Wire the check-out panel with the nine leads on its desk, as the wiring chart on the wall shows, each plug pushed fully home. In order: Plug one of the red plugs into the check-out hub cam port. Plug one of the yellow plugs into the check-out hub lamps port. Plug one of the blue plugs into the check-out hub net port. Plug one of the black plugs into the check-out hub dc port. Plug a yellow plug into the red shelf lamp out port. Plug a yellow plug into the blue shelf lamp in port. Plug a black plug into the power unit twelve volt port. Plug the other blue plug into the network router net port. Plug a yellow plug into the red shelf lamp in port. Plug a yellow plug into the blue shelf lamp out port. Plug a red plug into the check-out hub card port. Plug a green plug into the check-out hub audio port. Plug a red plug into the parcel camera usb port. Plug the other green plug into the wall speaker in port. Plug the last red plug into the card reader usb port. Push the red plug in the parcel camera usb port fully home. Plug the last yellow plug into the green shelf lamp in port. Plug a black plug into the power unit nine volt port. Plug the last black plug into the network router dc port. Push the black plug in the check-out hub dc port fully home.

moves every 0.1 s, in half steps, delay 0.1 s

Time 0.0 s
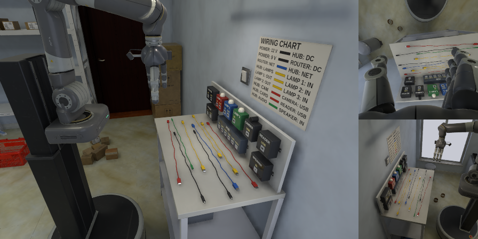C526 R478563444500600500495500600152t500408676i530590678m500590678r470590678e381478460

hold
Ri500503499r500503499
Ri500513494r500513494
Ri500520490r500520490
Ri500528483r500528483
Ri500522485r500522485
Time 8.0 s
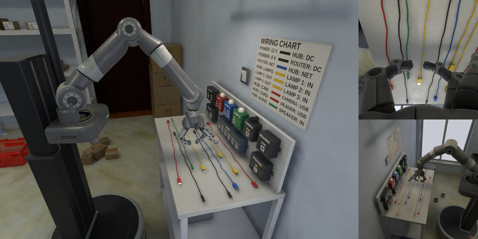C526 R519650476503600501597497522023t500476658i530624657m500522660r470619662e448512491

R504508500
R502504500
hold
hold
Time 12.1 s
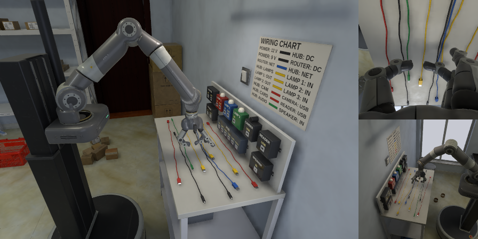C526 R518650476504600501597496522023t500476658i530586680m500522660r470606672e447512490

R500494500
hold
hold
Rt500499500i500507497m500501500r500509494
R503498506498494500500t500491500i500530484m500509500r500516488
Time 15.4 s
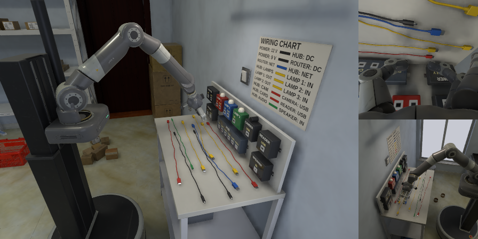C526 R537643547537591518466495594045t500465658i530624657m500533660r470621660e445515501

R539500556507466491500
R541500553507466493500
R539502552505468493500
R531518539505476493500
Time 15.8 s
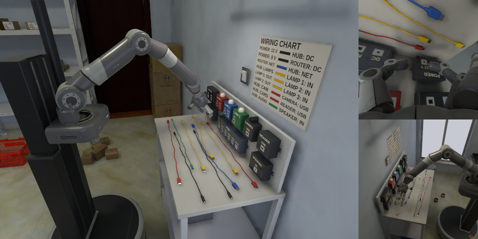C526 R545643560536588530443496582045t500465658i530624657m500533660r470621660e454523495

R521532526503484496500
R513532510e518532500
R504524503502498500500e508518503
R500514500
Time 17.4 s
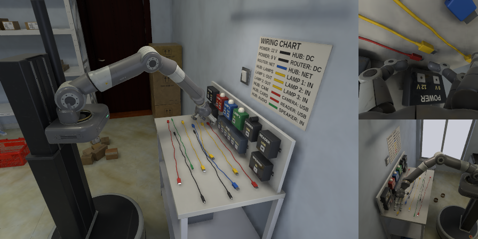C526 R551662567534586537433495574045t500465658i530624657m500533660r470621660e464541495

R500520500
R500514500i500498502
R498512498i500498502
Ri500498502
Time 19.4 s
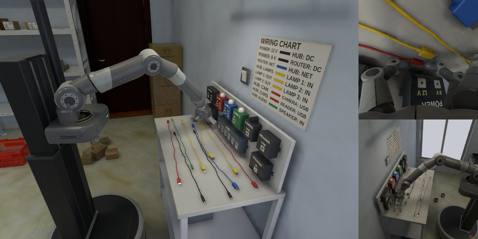C526 R551665567534586538433494574031t500471657i530625656m500525660r470614665e466544494

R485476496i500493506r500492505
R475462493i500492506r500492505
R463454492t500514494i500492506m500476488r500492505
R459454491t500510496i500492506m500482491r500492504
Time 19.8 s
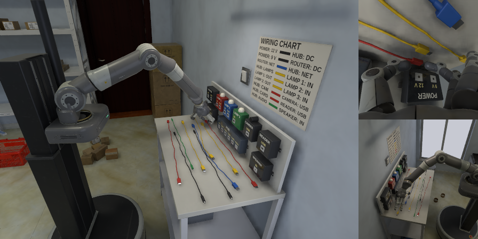C526 R547659566535586537433495574031t500471657i530616664m500525660r470605671e463538494

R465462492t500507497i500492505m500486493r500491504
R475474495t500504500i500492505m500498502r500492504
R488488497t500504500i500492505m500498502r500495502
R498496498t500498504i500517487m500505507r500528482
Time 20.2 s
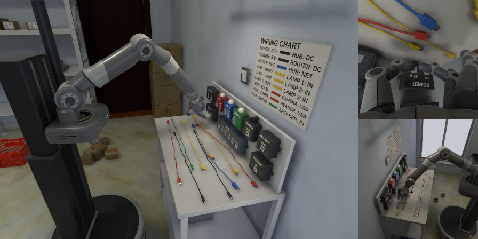C526 R540651564535586537433495574007t500480655i530607670m500510654r470595676e458527492

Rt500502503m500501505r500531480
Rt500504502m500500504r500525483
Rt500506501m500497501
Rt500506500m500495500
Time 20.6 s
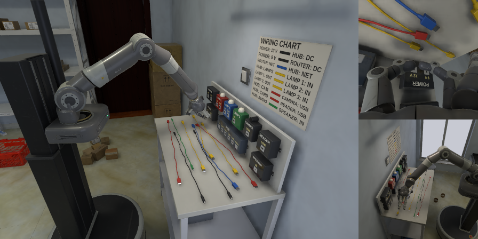C526 R540651564535586537433495574004t500483658i530623658m500511660r470623658e458526492

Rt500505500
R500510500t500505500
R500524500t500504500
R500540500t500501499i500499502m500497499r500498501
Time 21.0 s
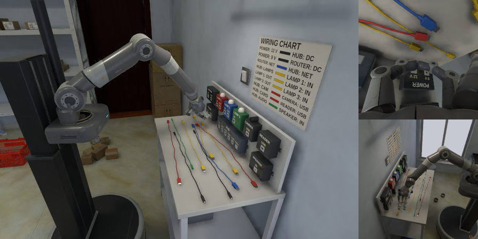C526 R540653564534586537433495574000t500488658i530624657m500508660r470624657e458527492

R500550500t500501498i500495504m500495498r500494505
R500548500i500493506r500493506
R500536500i500493506m500496498
R498520498i500494505r500494505
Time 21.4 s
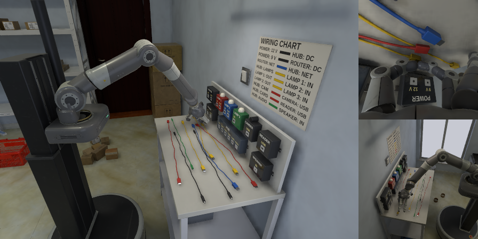C526 R540662564535586537433496574000t500488657i530619661m500507660r470619662e461533494

Rt500505498i500494504m500491495r500494504
Rt500510495i500494504m500483489r500494505
Rt500514493i500492505m500477485r500492505
Ri500494504r500492505
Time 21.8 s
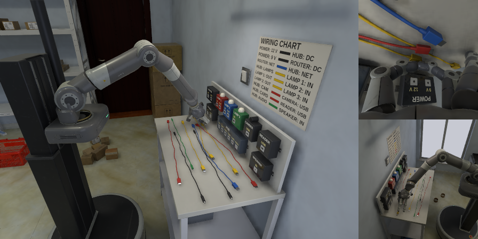C526 R540662564535586537433496574000t500489655i530615665m500506659r470613667e462534494

Rt500509495i500496503m500484489r500497501
Rt500498500i500503498m500499497r500510493
Rt500489502i500509494m500513501r500516489
Rt500487503i500509493m500515502r500514489
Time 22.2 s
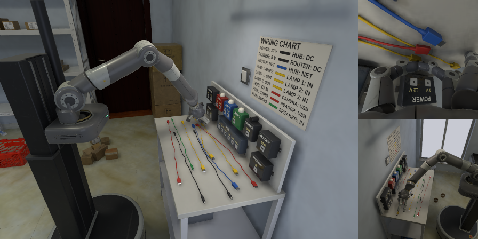C526 R540662564535586537433495574000t500489654i530616664m500507658r470612667e462534493

Rt500486505i500508493r500509493
Rt500486506i500504496m500511503
Rt500486506i500502498m500504501r500505496
Rt500486507m500501500
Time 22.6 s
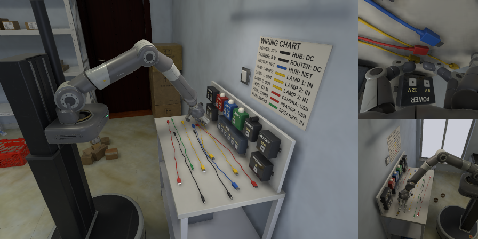C526 R540663565535586537432496574017t500481654i530624657m500522660r470622659e461534494

Rt500487507r500502498
Rt500488508
R502504496t500489508
R502490496t500489508
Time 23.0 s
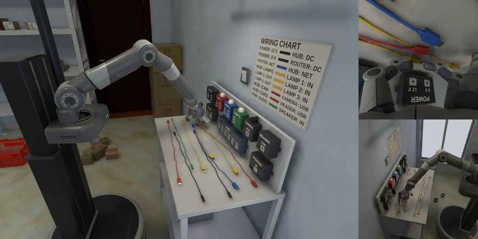C526 R540662565535586537433496574023t500476656i530625656m500522660r470625657e461534495

R500472498
R498454500t500495504
R500452500t500505498
R500468500t500509496
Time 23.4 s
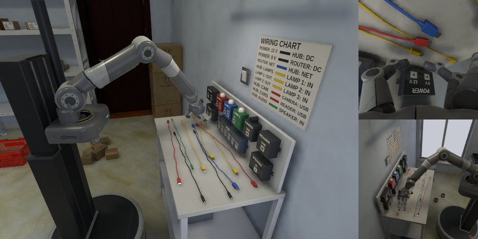C526 R540655564535586537433496574032t500467663i530625656m500522660r470625657e460529493

R500484500
R500490500t500505497
Rt500503498
hold
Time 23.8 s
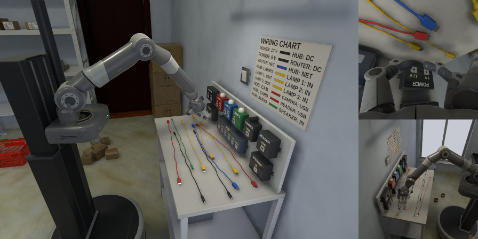C526 R540651564535586537433495574024t500475659i530625656m500522660r470625657e458527492

hold
hold
R494492499500504502500t500497500m500503500
R485484496499510506500t500494500m500505500
R475476493497516510500m500505500
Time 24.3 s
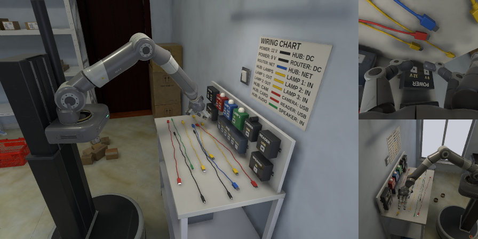C526 R539651564534586537434495575023t500476658i530625656m500522660r470625657e458526492

R469470492495522513500
R471470491494526515500
R473474493492530515500
R485484496492534513500
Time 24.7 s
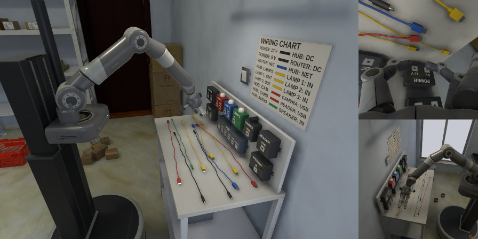C526 R533645562532590529447491584033t500471658i530625656m500527660r470625657e450519497

R494492499493534511500
R498500498491534511500
R502500498491534509500e476518553
R500500500493536509500
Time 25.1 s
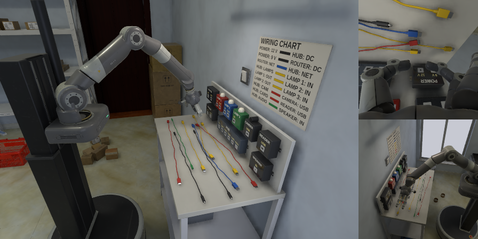C526 R531643561529594517471492595033t500470658i530625656m500527660r470625657e444519507

R500500500493534509500
R502500498493534509500
R504500498493534509500
R506500499495534507500
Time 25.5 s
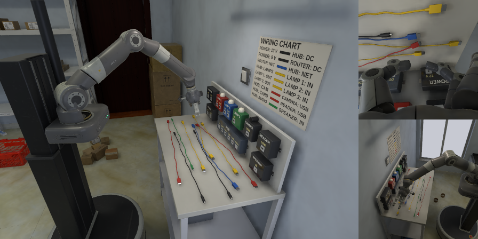C526 R531643561525597505498496600034t500470658i530625656m500527660r470625657e441523516

R508502499498534504500
R508516499500526502500
R504530500500516502500
R502532500498508502500
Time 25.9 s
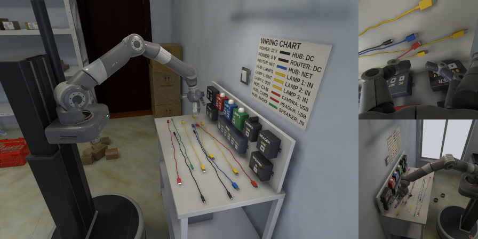C526 R533644560521598498522498597034t500470658i530625656m500527660r470625657e442529521

R500524500
R500516500
R500510500
hold
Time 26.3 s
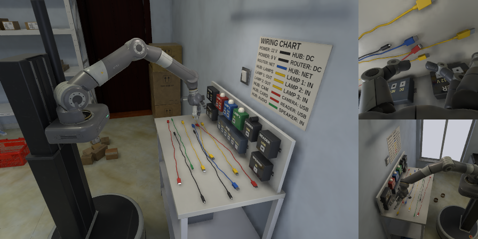C526 R533650560520598496526499597034t500470658i530625656m500527660r470625657e443534522

hold
hold
hold
R500512498
R500528496502502498500
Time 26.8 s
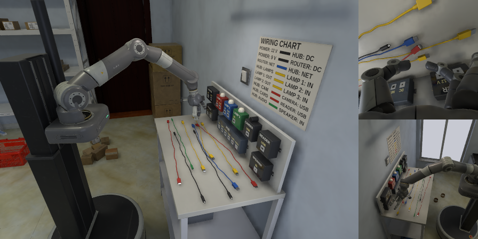C526 R533650560520598496526499597034t500470658i530625656m500527660r470625657e443534522

R501544494
R501550494500502500500
R502546496
R500534498
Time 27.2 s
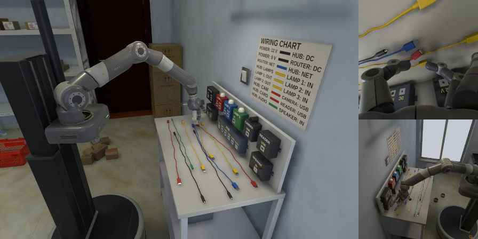C526 R533659559521598496527498596034t500470658i530625656m500527660r470625657e445538523

R500524498
R500520498
R500514500
R500508500
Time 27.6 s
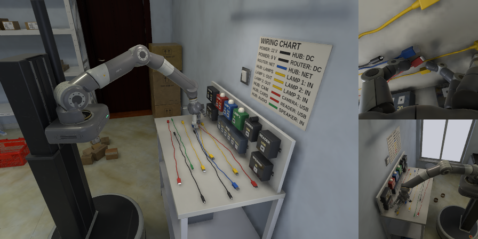C526 R533665559521598496527498596034t500470658i530625656m500527660r470625657e446542524

hold
R500506500
Rt500500501
Rm500501501
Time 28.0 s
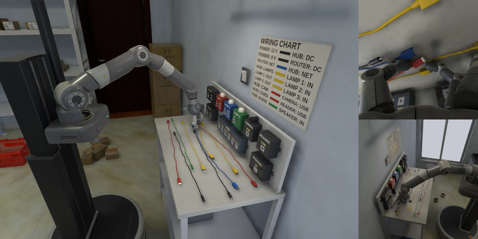C526 R533666559521598496527498596033t500470657i530625656m500527659r470625657e447542524

Rt500506501m500497501
Rt500505501m500496501
hold
Rt500503500m500499500
